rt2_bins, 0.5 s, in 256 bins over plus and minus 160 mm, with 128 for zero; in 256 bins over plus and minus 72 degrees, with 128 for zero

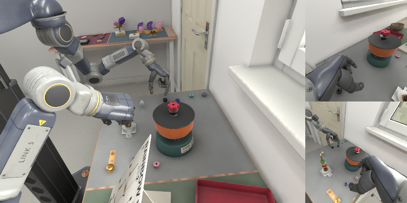R 386 -79 243, -19 32 -93, 86 50 0, 29, tips 15 16 124, 15 77 125, 7 44 74, -10 40 66, -21 39 59. L 461 246 121, -9 -49 -87, -99 17 1, 33, tips 15 -13 125, 15 -80 126, 6 -43 74, -10 -40 66, -21 -39 59. Base. Camera 562 -464 585, -15 80 -58, 99 13 -8

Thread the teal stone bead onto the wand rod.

0 128 128 128 128 128 128 178 128 128 128 128 128 128 128 128 128 128 128 128 128 128 128 185 184 102 128 128 162 166 128 128 128 128 128 128 128 128 128 128 128 128 128 128 128 128 128 128
